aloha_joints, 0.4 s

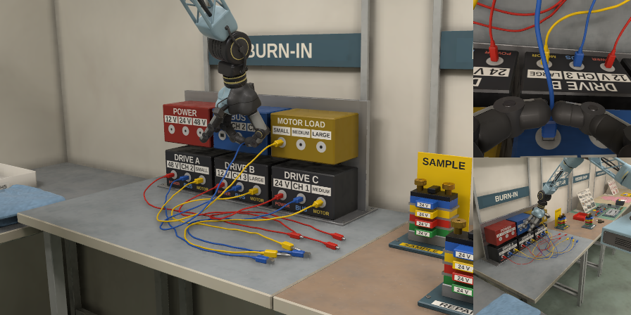R joints 15 60 16 83 -7 23 -106, 907 -26 1037, 29 15 -95, -23 97 9, 0, tips 0 -13 158, 30 121 160, 0 9 160, -30 123 159. Torso joints 772. Camera -127 -1266 1330, 62 76 -20, 77 -63 -3
[0.269, 1.051, 0.282, 1.440, -0.116, 0.401, -1.853, 0.00, 0.000, -0.013, 0.158, 0.030, 0.121, 0.160, 0.000, 0.009, 0.160, -0.030, 0.123, 0.159, 0.772]

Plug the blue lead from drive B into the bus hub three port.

[0.263, 1.061, 0.282, 1.413, -0.117, 0.418, -1.850, 0.00, 0.000, 0.004, 0.147, 0.030, 0.111, 0.168, 0.000, -0.016, 0.142, -0.030, 0.111, 0.168, 0.772]
